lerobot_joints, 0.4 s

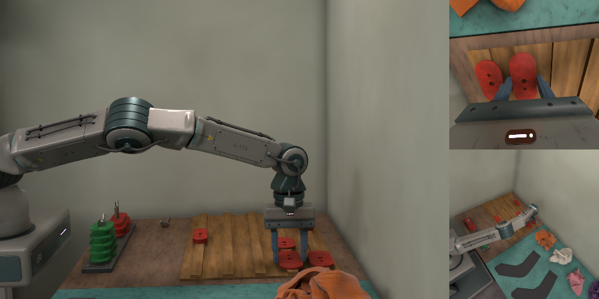R joints 25 72 51 57 -51 70 -71, 735 -49 24, 0 1 -100, -100 0 0, 51. Torso joints 499. Base. Camera 605 -1321 478, -1 99 -16, 100 0 -3
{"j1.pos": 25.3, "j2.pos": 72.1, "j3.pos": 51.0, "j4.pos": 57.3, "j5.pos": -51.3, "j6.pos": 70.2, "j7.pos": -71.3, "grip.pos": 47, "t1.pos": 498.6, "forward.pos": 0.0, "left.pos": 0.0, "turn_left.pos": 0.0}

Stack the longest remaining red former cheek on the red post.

{"j1.pos": 26.3, "j2.pos": 67.8, "j3.pos": 51.6, "j4.pos": 61.1, "j5.pos": -49.6, "j6.pos": 71.3, "j7.pos": -69.3, "grip.pos": 38, "t1.pos": 498.6, "forward.pos": 0.0, "left.pos": 0.0, "turn_left.pos": 0.0}
